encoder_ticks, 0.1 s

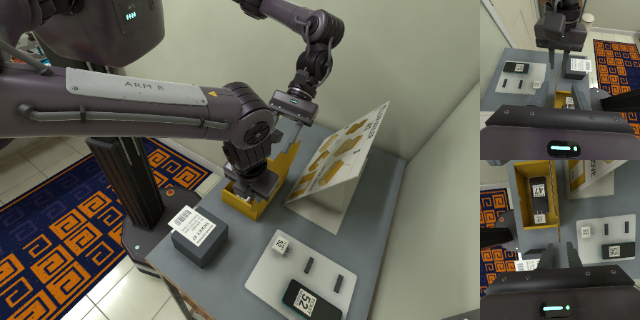R joints 89 54 -109 100 -57 2 -116, 502 -219 211, 8 25 -97, 95 -32 0, 26. L joints 72 14 -75 66 -68 18 -149, 527 -117 295, -22 -67 -71, -95 30 0, 46. Torso joints 937. Base. Camera 541 -556 682, -16 67 -72, 96 28 5
3065,2661,804,3186,1402,2070,725,26,2864,2205,1196,2794,1274,2257,358,46,937,0,0,2048

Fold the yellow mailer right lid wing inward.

3066,2661,804,3187,1401,2069,726,26,2869,2193,1192,2780,1273,2262,351,46,937,0,0,2048
